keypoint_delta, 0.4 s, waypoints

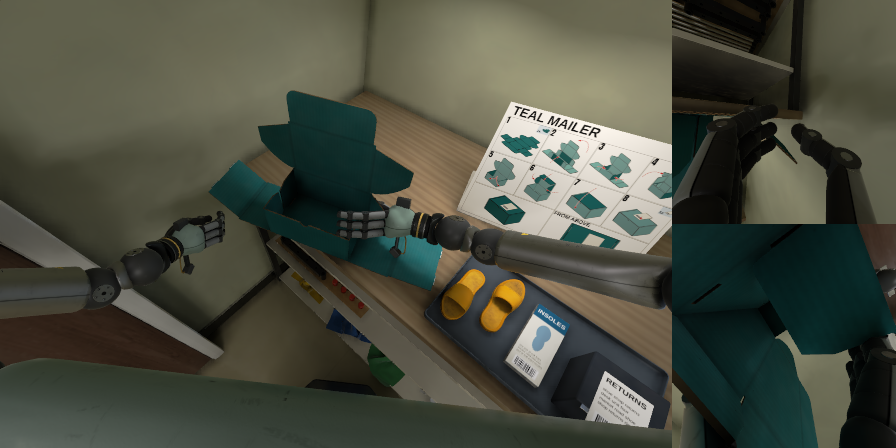R 49 560 439, -90 17 40, -44 -43 -79, 126, tips 0 -83 140, 23 83 141, 0 81 143, -23 82 143. L -340 632 460, 24 48 84, -96 -1 28, 16, tips 0 18 145, 23 -16 147, 0 -16 147, -23 -16 147. Base. Head 6 54. Camera 1481, 0 81 58, 100 0 0

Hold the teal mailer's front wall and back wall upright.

R500511496503497504499505502t500503501i500486507m500500500r500500500 L504550508496497503505497501t500500501i500500500m500500500r500500500 B500500500 E499500
